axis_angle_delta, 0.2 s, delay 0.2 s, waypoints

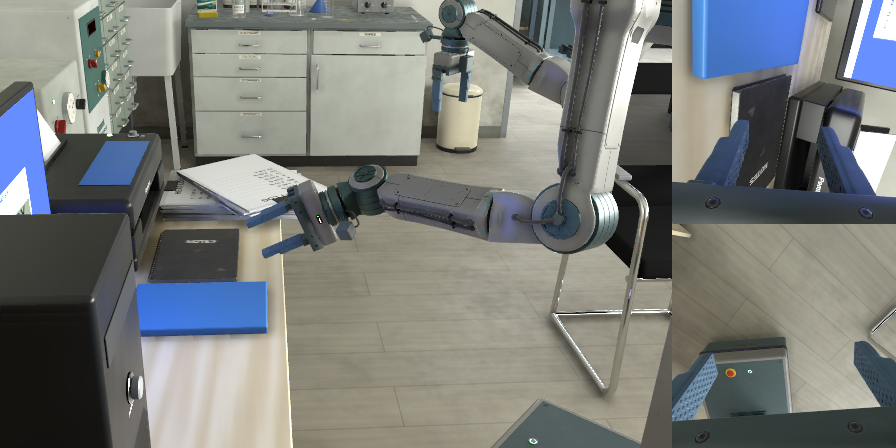R 599 -240 181, 0 0 -100, 0 -100 0, 110. L 530 472 83, 63 67 -40, 23 33 92, 55. Camera -312 1298 630, 58 -71 -41, -77 -64 3

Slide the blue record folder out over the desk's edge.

right position: 0.0 0.1 0.0
left position: -3.2 9.8 1.2; rotation: -0.43 0.46 0.78 20.1
